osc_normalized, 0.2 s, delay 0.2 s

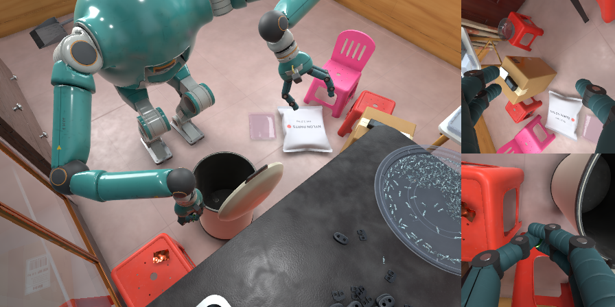R 592 -202 397, 0 1 -100, -20 98 1, 0, tips 0 -7 145, 12 -3 144, -12 3 147. L 606 236 654, 54 29 -79, -48 -67 -57, 88, tips 0 53 146, 12 -52 147, -12 -52 147. Camera 913 -301 1242, -43 33 -84, 62 79 0

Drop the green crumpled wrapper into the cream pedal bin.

[-0.128, 0.239, 0.013, 0.000, 0.000, 0.000, 1.00, 0.000, 0.000, 0.000, 0.000, 0.000, 0.000, 0.000, 0.000, 0.000, 0.000, 0.000, 0.000, 0.000, 0.000, 0.000, -0.40, 0.000, 0.000, 0.000, 0.000, 0.000, 0.000, 0.000, 0.000, 0.000]
